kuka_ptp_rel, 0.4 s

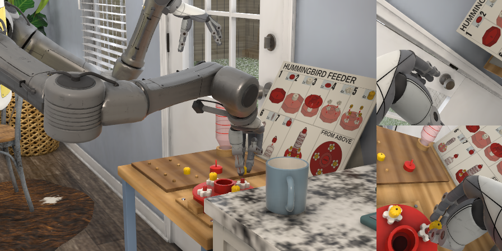R joints 42 65 -40 97 90 -58 -25, 665 -342 90, 0 1 -100, 56 83 1, 10, tips 16 37 134, 25 63 135, 6 63 135, -11 47 60. L joints 54 1 -1 105 -16 -111 -2, 698 212 312, 18 27 -95, -98 3 -18, 104, tips 9 10 133, 25 -112 135, 6 -113 135, -11 -113 131. Torso joints 725. Base. Camera 280 -1519 508, 21 95 -25, 98 -22 -1

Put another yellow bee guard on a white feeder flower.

R: PTP_REL {A1 -0.18, A2 -0.91, A3 -0.64, A4 -1.09, A5 -0.50, A6 0.00, A7 -0.50}
R: GRIP(0.0)
R: SET_thumb({thumb_x -1.1, thumb_y 0.8, thumb_z -0.4})
